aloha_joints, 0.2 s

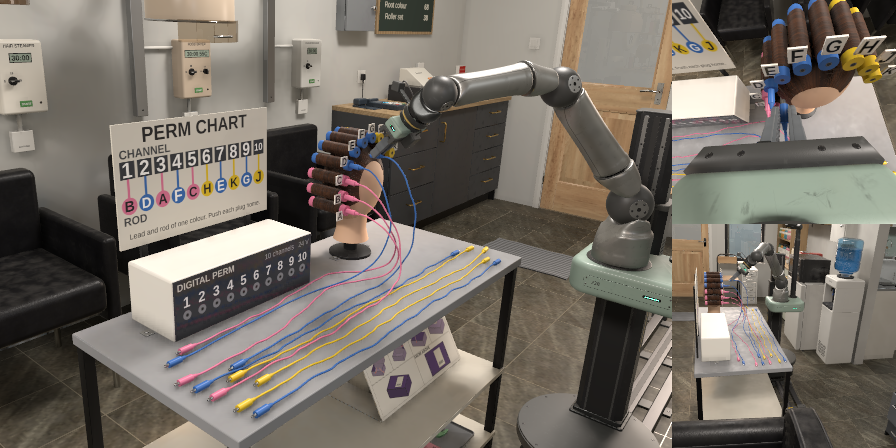R joints 51 34 31 67 -61 69 -101, 533 -482 1119, 0 -71 -71, -100 0 0, 11. Torso joints 438. Base. Camera 1755 364 1429, -74 -59 -32, -63 78 4
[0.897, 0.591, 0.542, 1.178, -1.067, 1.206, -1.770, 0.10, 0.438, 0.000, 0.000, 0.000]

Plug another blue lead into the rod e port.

[0.898, 0.590, 0.542, 1.181, -1.068, 1.204, -1.766, 0.00, 0.438, 0.000, 0.000, -0.001]
